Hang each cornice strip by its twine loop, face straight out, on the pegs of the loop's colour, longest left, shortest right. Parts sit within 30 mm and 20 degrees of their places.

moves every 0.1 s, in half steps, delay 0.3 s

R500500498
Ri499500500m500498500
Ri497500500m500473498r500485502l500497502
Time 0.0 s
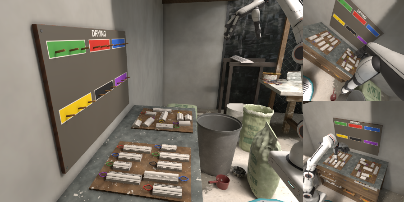C519 R628503527500600500400500510136t521485675i530648677m506649678r482650673l460647646e678523471

Ri494500500m501437479r501441491l502469509
Ri493500499m502424446r502417458l509424494
Rm503447440r503432425l510415454
Rm502479459r502470436l506448436
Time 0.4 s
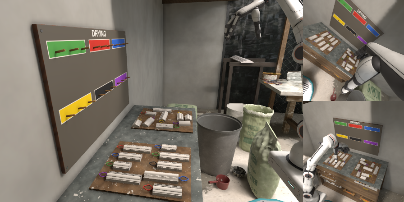C519 R627504527500600500400500510126t521485675i527648677m506615673r482624674l461637651e678522470

Rl501487452
Rm500499491r501500492l500501483
Rm500500493r501500497l501500496
Rl501500497 B503501500
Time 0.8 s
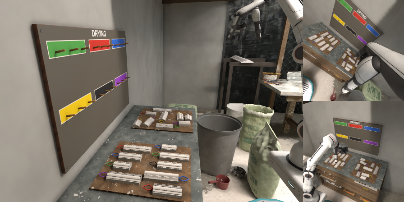C519 R628503527500600500400500510097t521484675i522643678m509562612r485557597l469554593e678522470

Rl501500497 B512504500
B525509500
Rl501501498 B537513500
R493500496 B545516500
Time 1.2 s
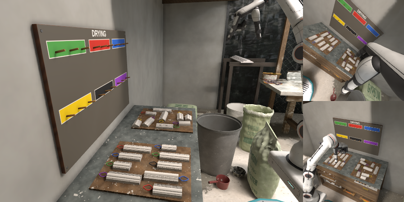C519 R626503526499600500400499510097t521484675i522643678m509562605r486557594l470554587e677522470

Rl500501499 B552519500
Rl500500499 B558521500
B560522500
B559521500
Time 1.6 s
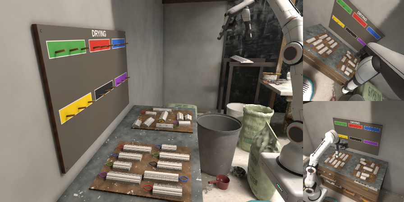C519 R607503522499600500400499510097t521484675i522643678m509562605r486557594l470555585e657523465

B556520500
B550518500
B542515499
B532511499
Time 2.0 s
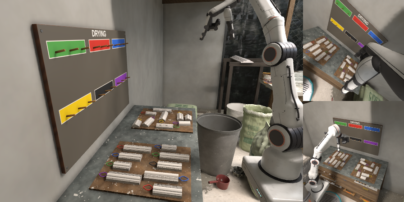C519 R580503515500600500400500510097t521484675i522643678m509562605r486557594l470555585e631523458

B520507500
B508503501
hold
hold
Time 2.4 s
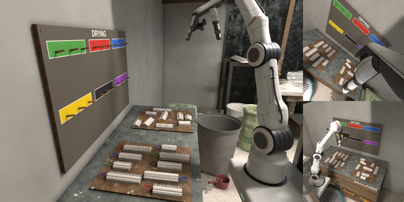C519 R565504511500600500400500510097t521484675i522643678m509562605r486557594l470555585e616523455

hold
hold
hold
R500492498e500494500
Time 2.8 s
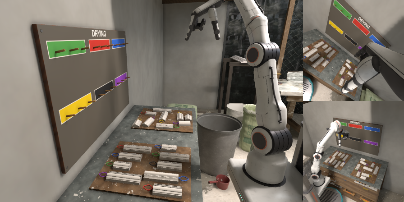C519 R565503511500600500400500510097t521484675i522643678m509562605r486557594l470555585e616523455

R500480498e500482500
R500468498e500468500
R502456500e496466511
R502446500e492468527
R500446500e494464520
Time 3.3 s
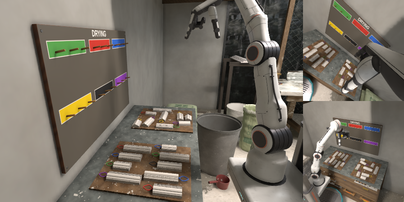C519 R565500511500600500400500510097t521484675i522643678m509562605r486557594l470555585e616519455

R500450498e498458507
R500452498e500456500
R500454498e500456500
R500454498e500456500
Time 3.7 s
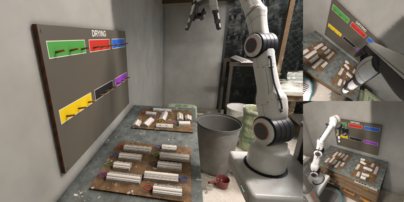C519 R565489511499600500400499510097t521484675i522643678m509562605r486557594l470555585e615511458

R500454498e500456500
R501454498e500456500
R500452500e500456502
R500452500e500456502
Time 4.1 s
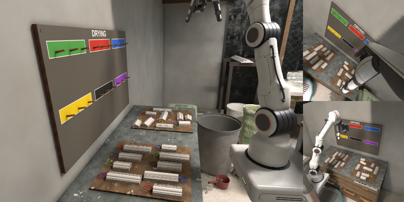C519 R565479511500600500400500510097t521484675i522643678m509562605r486557594l470555585e615501458

R500456500e500456500
R501464498e506448480
R501476498e508454471
Re504478483
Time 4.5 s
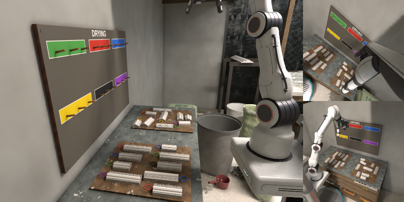C519 R565469511500600500400500510097t521484675i522643678m509562605r486557594l470555585e615491458

R500496498
hold
hold
hold
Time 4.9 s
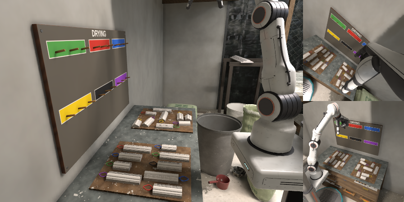C519 R565466511500600500400500510097t521484675i522643678m509562605r486557594l470555585e616485455

R496520507t500505501i500496500
R490542519t500511501i500491500
R482562527t500514501i500492499
R479576534t500513500i500494498
R476586539t500512500i500493499
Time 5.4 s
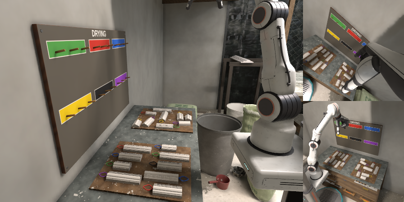C519 R565469512500600500400500509091t522488676i522638679m509562605r486557594l470555585e617484450

R477590542t500513500i500488500
R475592543502502501500t500513500i500487500
R475594543t500511500i500487499
R475594543502504501500t500509498i499487490
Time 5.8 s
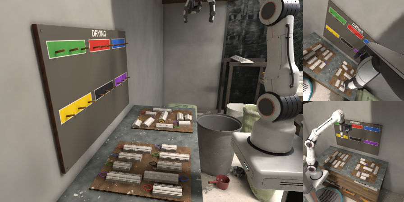C519 R560486520500600499400501509069t522505677i522628678m509562605r486557594l470555585e619482443

R476592545t500509493i500490489
R475592543t500509487i500496491
R475594543502502501500t501505498i500499502
R475592543502504501500t500507506i501491501m500500497r499501497l500501497
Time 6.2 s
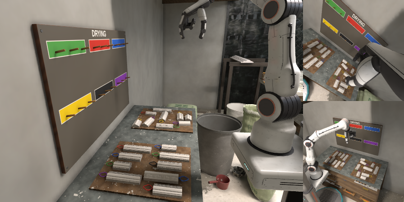C519 R554506529500600499401500511044t522520675i521608672m509562605r486557594l470555585e619482442

R475592543t502507498i503487489m500500501r500501500l500501500
R475594543502502501500t502507482i502496487m500500501r500500501l500500501
R478594544502504501500t499498487i499508497
R478594544t497492498i497510505
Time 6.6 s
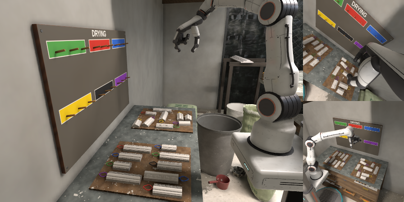C519 R549527539500600499401500513031t522529673i522601668m509562604r486557592l470556583e617483447

R476594545i498506506
R475594543502502501500t498498503
R475594543502504501500i500500501
R477594542
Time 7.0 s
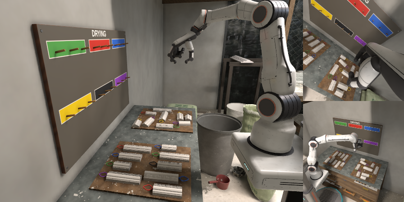C519 R543547549500600499401500514034t522528661i522605663m509562606r486557594l470555585e613486455

R477592542502502501500t501500500
R475594543502504501500
R475594543
R477594542
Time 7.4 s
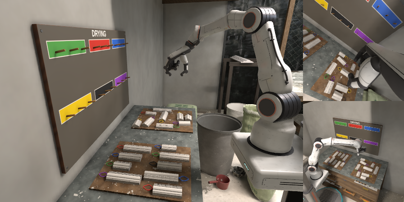C519 R538567559500600499401500516035t520528663i522606664m509562606r486557594l470555585e609491466

R477592542504502501500
R477594541504504501500
R477594541502504501500
R479594540502504501500
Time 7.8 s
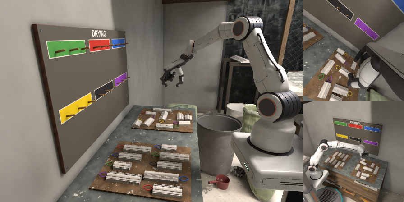C519 R532588568500600499402500518035t521528663i522606664m509562606r486557594l470555585e603500478

R479596540
R478596538504504501500
R478596538
R481590533502504501500
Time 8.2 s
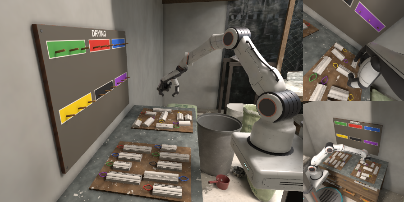C519 R527608577500600498402501520035t521528663i522606664m509562606r486557594l470555585e598511489

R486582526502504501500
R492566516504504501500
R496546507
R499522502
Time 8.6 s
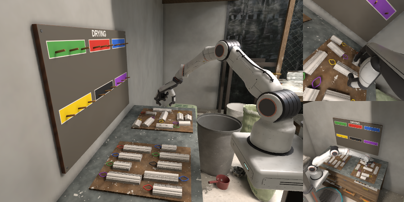C519 R523629585500600498403501523035t521528663i522606664m509562606r486557594l470555585e593525497

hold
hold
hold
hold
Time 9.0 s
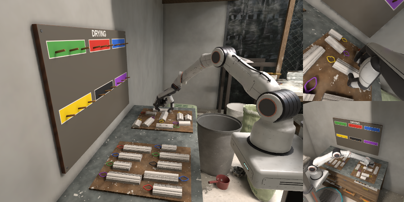C519 R521637587500600500403500524035t521528663i522606664m509562606r486557594l470555585e592529499

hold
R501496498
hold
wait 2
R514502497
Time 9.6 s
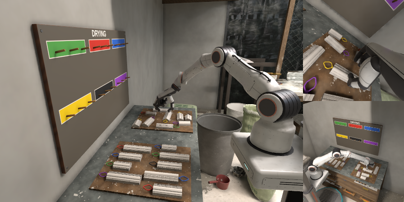C519 R521637587500600500403500524035t521528663i522606664m509562606r486557594l470555585e592529499

R524508496
R528510497
R524506498
R516502498
